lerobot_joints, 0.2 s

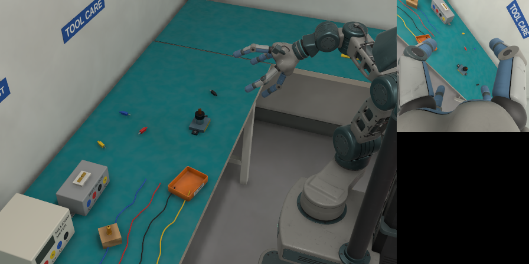R joints 111 -62 -26 113 -62 38 97, 362 -194 366, 79 15 -59, 16 -99 -4, 149, tips 0 -83 158, 84 0 158, 0 84 158, -84 0 158. Torso joints 489. Camera 82 1128 1275, 25 -71 -65, -94 -33 0
{"j1.pos": 110.8, "j2.pos": -61.9, "j3.pos": -26.1, "j4.pos": 113.0, "j5.pos": -61.8, "j6.pos": 38.0, "j7.pos": 96.6, "grip.pos": 93, "thumb_x.pos": 0.0, "thumb_y.pos": -83.4, "thumb_z.pos": 158.0, "index_x.pos": 84.3, "index_y.pos": 0.0, "index_z.pos": 158.2, "middle_x.pos": 0.0, "middle_y.pos": 84.3, "middle_z.pos": 158.2, "ring_x.pos": -84.3, "ring_y.pos": 0.0, "ring_z.pos": 158.2, "t1.pos": 488.9}

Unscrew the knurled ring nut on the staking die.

{"j1.pos": 103.3, "j2.pos": -61.1, "j3.pos": -25.8, "j4.pos": 114.4, "j5.pos": -51.0, "j6.pos": 42.2, "j7.pos": 98.5, "grip.pos": 82, "thumb_x.pos": 0.0, "thumb_y.pos": -72.4, "thumb_z.pos": 157.0, "index_x.pos": 74.3, "index_y.pos": 0.0, "index_z.pos": 157.2, "middle_x.pos": 0.0, "middle_y.pos": 74.3, "middle_z.pos": 157.2, "ring_x.pos": -74.3, "ring_y.pos": 0.0, "ring_z.pos": 157.2, "t1.pos": 488.9}
